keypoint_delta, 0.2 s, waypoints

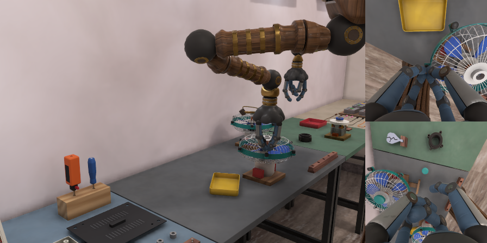R 649 355 2025, -1 100 0, 26 1 -96, 0, tips 0 22 145, 25 0 179, 0 -24 103, -25 0 179. L 358 455 1427, 0 100 -1, -55 1 84, 4, tips 0 11 180, 12 0 179, 0 -12 180, -12 0 179. Base. Camera 653, 0 24 97, 100 0 0

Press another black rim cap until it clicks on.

R500500500t500508488i500500500m500499508r500500500 L500513499503501496499501503t500498499i496499498m500503498r505500497 B500500500
